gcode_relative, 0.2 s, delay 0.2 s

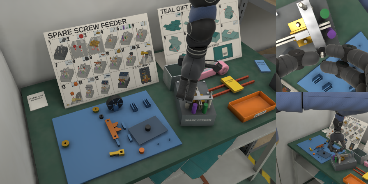R 595 -365 125, 0 1 -100, -40 92 1, 4, tips 0 -16 159, 15 14 160, -15 8 159. Base. Camera 268 198 734, 52 -51 -69, -69 -72 0

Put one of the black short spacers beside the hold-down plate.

G91 G1 X0.1 Y0.4 Z-1.9 A0.0 B0.0 C0.0 S0.0
